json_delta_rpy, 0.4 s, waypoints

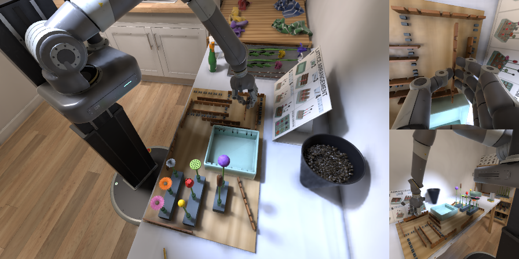R 412 529 94, 23 10 -97, 89 37 25, 0, tips 0 -13 175, 30 11 178, 0 11 178, -30 11 178. Base. Camera 682 -148 835, -42 42 -80, 79 60 -10

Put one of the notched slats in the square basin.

{"arm": {"position": {"x": 76.4, "y": -118.7, "z": 64.9}, "rotation": {"roll": -1.4, "pitch": 3.8, "yaw": 0.1}, "thumb": {"thumb_x": 0.0, "thumb_y": 8.4, "thumb_z": -4.1}, "index": {"index_x": 0.0, "index_y": -4.9, "index_z": -1.8}, "middle": {"middle_x": 0.0, "middle_y": -4.7, "middle_z": -1.7}, "ring": {"ring_x": 0.0, "ring_y": -4.7, "ring_z": -1.7}}, "base": {"forward": 0.1, "left": 0.0, "turn_left": 0.0}}
